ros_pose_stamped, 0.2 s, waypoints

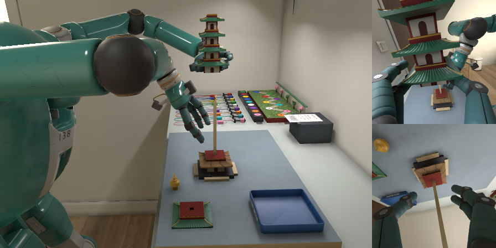R 508 -17 150, 50 1 -87, 17 98 11, 67, tips 0 -43 146, 12 42 147, -12 42 147. L 548 125 293, -1 -100 -3, -98 1 -21, 56, tips 0 29 145, 12 -58 147, -12 -29 148. Base. Camera 459 -795 464, 1 93 -36, 100 -2 -3
right_pose: {position: {x: 0.5083, y: -0.0170, z: 0.1497}, orientation: {x: 0.099, y: 0.961, z: 0.031, w: 0.256}}
right_gripper: {position: 0.0675}
right_thumb: {thumb_x: 0.0000, thumb_y: -0.0427, thumb_z: 0.1459}
right_index: {index_x: 0.0115, index_y: 0.0420, index_z: 0.1467}
right_middle: {middle_x: -0.0115, middle_y: 0.0419, middle_z: 0.1465}
left_pose: {position: {x: 0.5481, y: 0.1251, z: 0.2929}, orientation: {x: 0.449, y: -0.562, z: 0.540, w: 0.437}}
left_gripper: {position: 0.0557}
left_thumb: {thumb_x: 0.0000, thumb_y: 0.0295, thumb_z: 0.1455}
left_index: {index_x: 0.0115, index_y: -0.0579, index_z: 0.1470}
left_middle: {middle_x: -0.0115, middle_y: -0.0288, middle_z: 0.1479}
base: {forward: 0.0000, left: 0.0000, turn_left: 0.000}

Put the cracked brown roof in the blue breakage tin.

right_pose: {position: {x: 0.5123, y: -0.0171, z: 0.1437}, orientation: {x: 0.096, y: 0.961, z: 0.030, w: 0.257}}
right_gripper: {position: 0.0680}
right_thumb: {thumb_x: 0.0000, thumb_y: -0.0430, thumb_z: 0.1459}
right_index: {index_x: 0.0115, index_y: 0.0424, index_z: 0.1467}
right_middle: {middle_x: -0.0115, middle_y: 0.0425, middle_z: 0.1471}
left_pose: {position: {x: 0.5478, y: 0.1241, z: 0.2933}, orientation: {x: 0.451, y: -0.562, z: 0.538, w: 0.438}}
left_gripper: {position: 0.0411}
left_thumb: {thumb_x: 0.0000, thumb_y: 0.0157, thumb_z: 0.1422}
left_index: {index_x: 0.0115, index_y: -0.0586, index_z: 0.1467}
left_middle: {middle_x: -0.0115, middle_y: -0.0070, middle_z: 0.1419}
base: {forward: 0.0003, left: 0.0002, turn_left: 0.000}
